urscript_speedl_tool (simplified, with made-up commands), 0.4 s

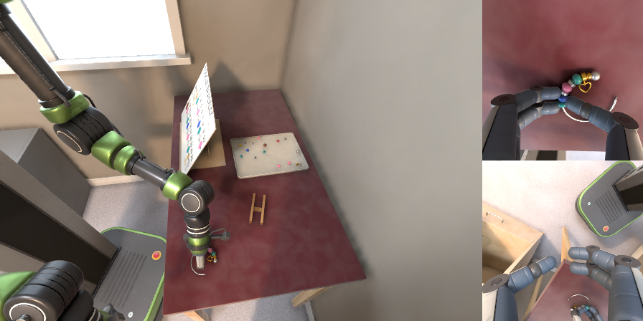R -251 642 13, 0 100 0, -68 0 73, 16, tips 0 -17 130, 12 16 130, -12 16 130. L -100 731 235, 0 100 5, 1 5 -100, 6, tips 0 12 128, 12 -11 130, -12 -10 130. Base. Camera 732, 2 77 64, 100 -2 0

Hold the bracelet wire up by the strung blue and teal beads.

right: speedl(in_tool([0.000, 0.000, 0.000, 0.00, 0.00, 0.00]), a=5)
right: rq_move(223)
right: set_thumb([0.000, 0.000, 0.000])
right: set_index([0.000, 0.000, 0.000])
right: set_middle([0.000, 0.000, 0.000])
left: speedl(in_tool([0.022, 0.002, -0.001, 0.01, 0.02, 0.64]), a=5)
left: rq_move(255)
left: set_thumb([0.000, 0.000, 0.000])
left: set_index([0.000, 0.000, 0.000])
left: set_middle([0.000, 0.000, 0.000])
set_base([0.000, 0.000, 0.000])
